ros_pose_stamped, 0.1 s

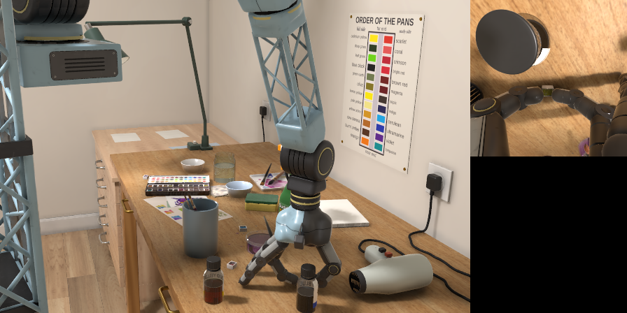R 416 -452 12, 0 0 -100, -65 76 0, 11, tips 0 -20 158, 30 115 164, 0 15 160, -30 115 164. Base. Camera -241 -1180 566, 53 80 -27, 83 -55 1
pose: {position: {x: 0.4160, y: -0.4515, z: 0.0123}, orientation: {x: -0.347, y: 0.938, z: 0.000, w: 0.001}}
gripper: {position: 0.0114}
thumb: {thumb_x: 0.0000, thumb_y: -0.0199, thumb_z: 0.1577}
index: {index_x: 0.0303, index_y: 0.1154, index_z: 0.1644}
middle: {middle_x: 0.0000, middle_y: 0.0147, middle_z: 0.1605}
ring: {ring_x: -0.0303, ring_y: 0.1154, ring_z: 0.1644}
base: {forward: 0.0000, left: 0.0000, turn_left: 0.000}

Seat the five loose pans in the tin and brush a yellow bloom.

pose: {position: {x: 0.4156, y: -0.4514, z: 0.0265}, orientation: {x: -0.347, y: 0.938, z: 0.000, w: 0.001}}
gripper: {position: 0.0077}
thumb: {thumb_x: 0.0000, thumb_y: -0.0183, thumb_z: 0.1569}
index: {index_x: 0.0303, index_y: 0.1150, index_z: 0.1646}
middle: {middle_x: 0.0000, middle_y: 0.0127, middle_z: 0.1597}
ring: {ring_x: -0.0303, ring_y: 0.1150, ring_z: 0.1646}
base: {forward: 0.0002, left: 0.0000, turn_left: 0.000}
